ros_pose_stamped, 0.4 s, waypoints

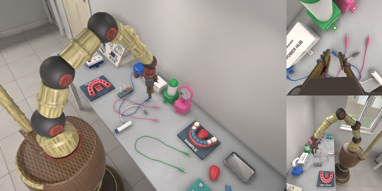R 633 -71 78, 5 -3 -100, -80 -59 -2, 30. Base. Camera -62 -552 1066, 51 39 -77, 63 -78 2
pose: {position: {x: 0.6332, y: -0.0712, z: 0.0776}, orientation: {x: 0.892, y: -0.451, z: 0.028, w: 0.004}}
gripper: {position: 0.0302}
base: {forward: 0.0000, left: 0.0000, turn_left: 0.000}

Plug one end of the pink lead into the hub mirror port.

pose: {position: {x: 0.6121, y: -0.1434, z: 0.0724}, orientation: {x: 0.866, y: -0.500, z: 0.025, w: 0.012}}
base: {forward: 0.0001, left: 0.0000, turn_left: 0.000}
